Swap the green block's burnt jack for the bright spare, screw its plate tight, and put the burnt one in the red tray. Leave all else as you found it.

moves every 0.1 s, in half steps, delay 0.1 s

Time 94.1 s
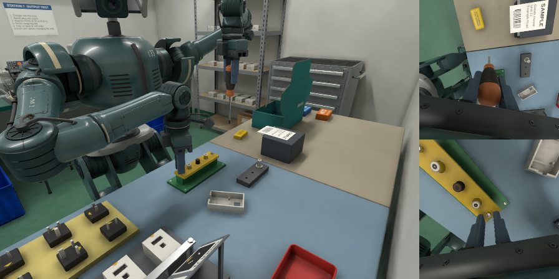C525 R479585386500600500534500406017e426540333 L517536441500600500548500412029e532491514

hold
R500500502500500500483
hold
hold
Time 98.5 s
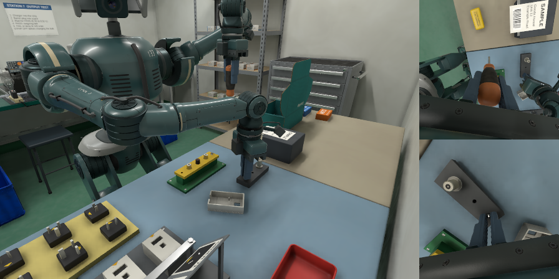C525 R526592388500600500534500406008e457538360 L517536440500600500548500412029e532491514

R500502500500500500510
R500502500500500500509
hold
hold
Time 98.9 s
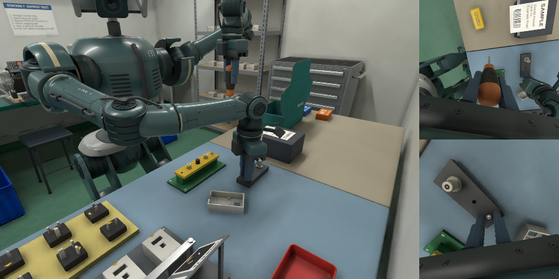C525 R526592388500600500534500406018e457538360 L517536440500600500548500412029e532491514

R500498500
R500490500
R500476500
R499458502
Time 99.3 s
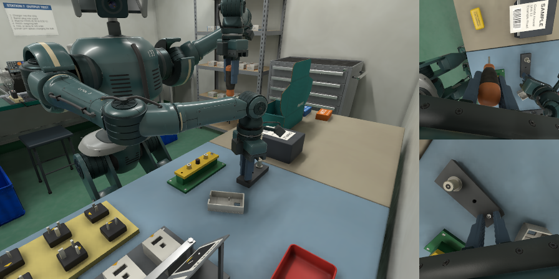C525 R526591388500600500534500406017e457538360 L517536440500600500548500412029e532491514

R493448506
R476454520
R458468539
R442482556
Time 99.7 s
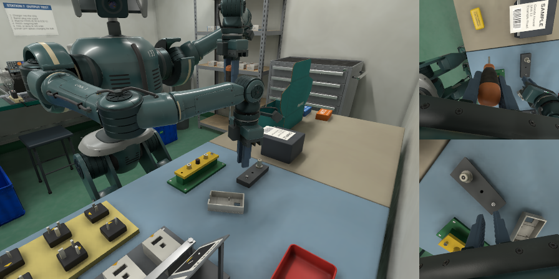C525 R523581392500600500534500406017e456533358 L517536440500600500548500412029e532491514

R429494565
R425502570
R426502568
R443502551502502501500
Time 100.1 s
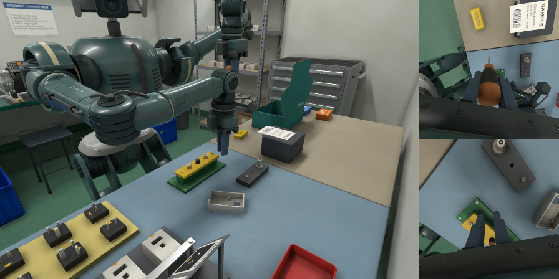C525 R508580406500600499534499406017e453535355 L517536440500600500548500412029e532491514

R465502533
R483500516
hold
hold
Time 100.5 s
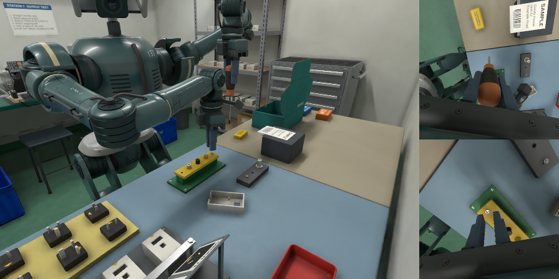C525 R501580412500600500533500406017e453536355 L517536440500600500548500412029e532491514

hold
R500506500
R499514502
R499522502
R499526502
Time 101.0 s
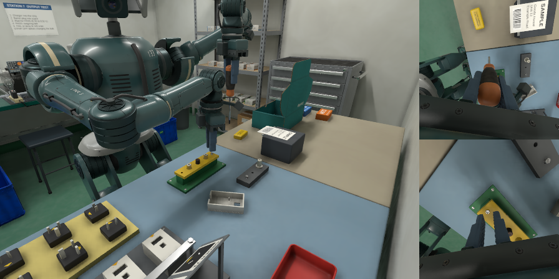C525 R501581412500600500533500406017e453537355 L517536440500600500548500412029e532491514

R500520502
R500512500
hold
hold
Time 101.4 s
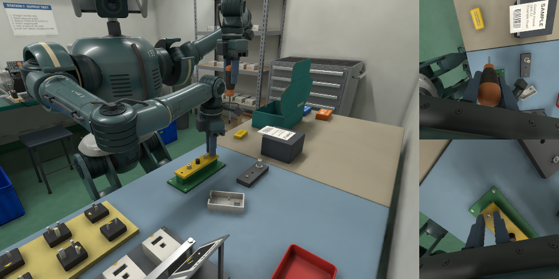C525 R501586412500600500533500406017e453539355 L517536440500600500548500412029e532491514

R500500500500500500483
hold
R500502500
hold
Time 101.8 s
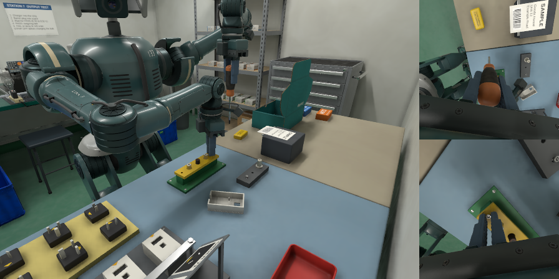C525 R501586412500600500533500406009e453539355 L517536440500600500548500412029e532491514

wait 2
R500502500500496500500
R500500500500490500500
R500500500500480500500
R502498500500472500500e500502502
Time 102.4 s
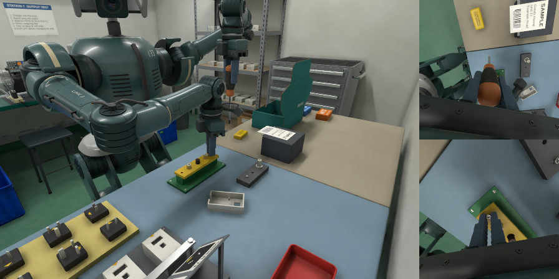C525 R501586412500600500536500407008e453539355 L517536440500600500548500412029e532491514

R502494500500472500500
R502488500500478500500
R505480497500486500500
R511474493
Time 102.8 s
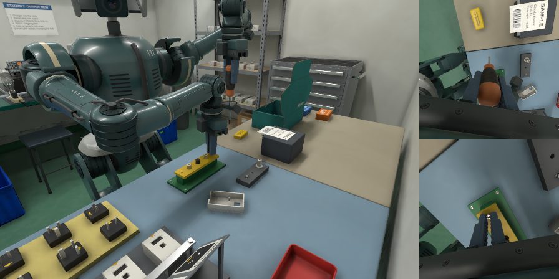C525 R501585412500600500552500414008e453538355 L517536440500600500548500412029e532491514

R529478483500504500500
R549486472500512500500
R569498460500516498500
R582506455500520498500
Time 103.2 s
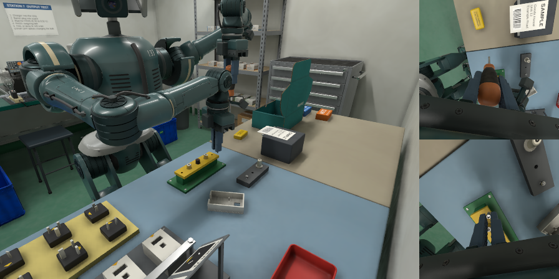C525 R505580410499600500553500415008e454535356 L517536441500600500548500412029e532491514

R585510452500522498500
R583512453500520498500
R570516460500516498500
R552518471498512499500
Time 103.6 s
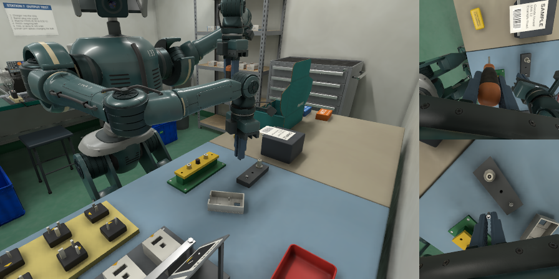C525 R525582399499600501539501408008e459533363 L517536440500600500548500412029e532491514

R529518483498508499500
R511514493
hold
hold
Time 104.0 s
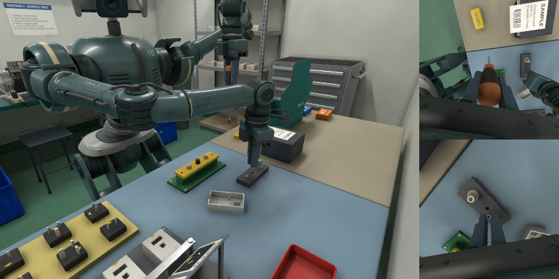C525 R532585394500600500533500406008e462533368 L517536440500600500548500412029e532491514

hold
R499506502
R499514504
R501518504
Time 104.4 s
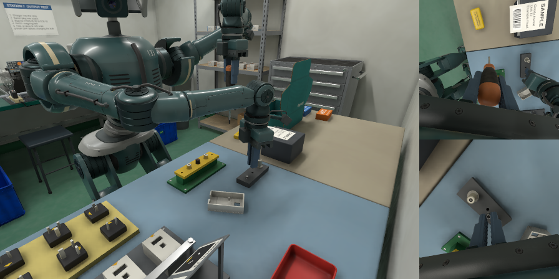C525 R532586395500600500533500406008e461533368 L517536440500600500548500412029e532491514

R500518502
R498518500
R500518500
R500510500
